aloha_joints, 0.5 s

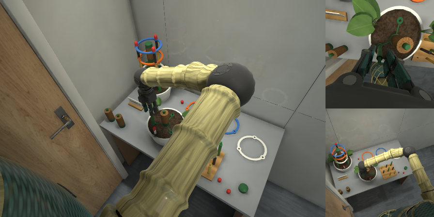R joints 96 11 60 89 -83 -61 90, 727 115 228, 0 0 -100, -25 -97 0, 32. Torso joints 806. Base. Camera 206 -347 1051, 52 38 -77, 49 -87 -10
[1.670, 0.185, 1.047, 1.560, -1.452, -1.067, 1.571, 0.28, 0.806, 0.000, 0.000, 0.000]

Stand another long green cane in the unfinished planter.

[1.776, 0.283, 1.084, 1.671, -1.396, -1.130, 1.551, 0.28, 0.806, 0.000, 0.000, 0.000]
